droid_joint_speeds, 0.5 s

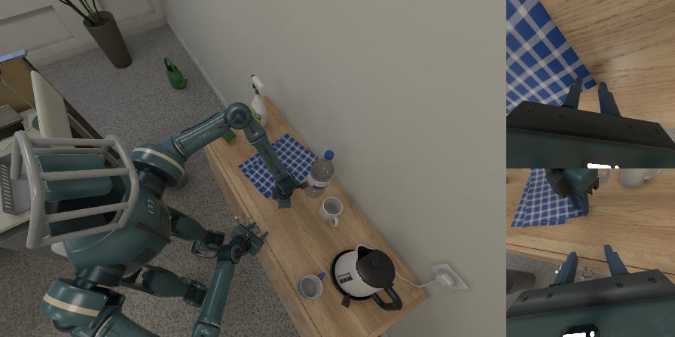R joints 87 12 -106 104 -129 37 47, 420 153 894, 29 66 -70, 92 -40 0, 50. L joints -66 139 32 93 107 -53 55, 477 322 826, -2 8 -100, 31 -95 -8, 31. Torso joints 365. Camera 494 -89 1855, -16 46 -88, 96 27 -3

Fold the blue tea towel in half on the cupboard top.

[0.00, 0.00, 0.00, 0.00, 0.00, 0.00, 0.00, 0.55, -0.01, 0.02, -0.03, 0.01, 0.00, 0.05, 0.02, 0.72, 0.000]
